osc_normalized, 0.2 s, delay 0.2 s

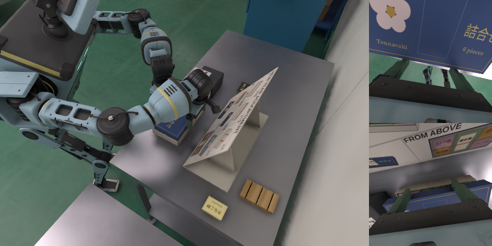R 645 -159 925, -2 8 -100, -48 -87 -6, 101. L 506 -90 937, -3 8 -100, -49 -87 -6, 101. Base. Camera 622 -759 1677, -3 60 -80, 100 4 0

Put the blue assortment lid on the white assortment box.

[0.002, 0.004, -0.057, 0.000, 0.000, 0.000, -0.82, 0.004, -0.003, -0.053, 0.000, 0.000, 0.000, -0.82, 0.000, 0.000, 0.000]
